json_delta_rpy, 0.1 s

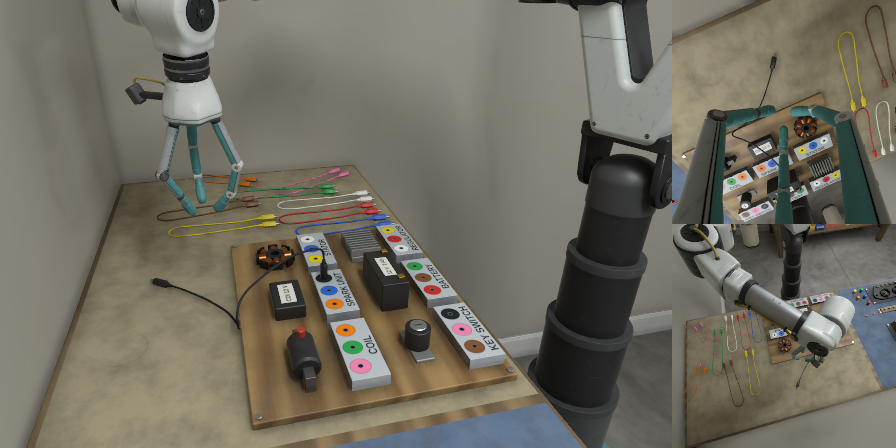R 574 -348 149, -4 -14 -99, -94 -32 8, 28, tips 0 -22 199, 15 9 199, -19 11 200. Base. Camera 785 384 474, -48 -76 -44, -85 53 0

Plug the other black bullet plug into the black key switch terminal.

{"arm": {"position": {"x": 11.7, "y": -8.5, "z": -7.6}, "rotation": {"roll": -0.1, "pitch": 0.0, "yaw": 7.3}}}
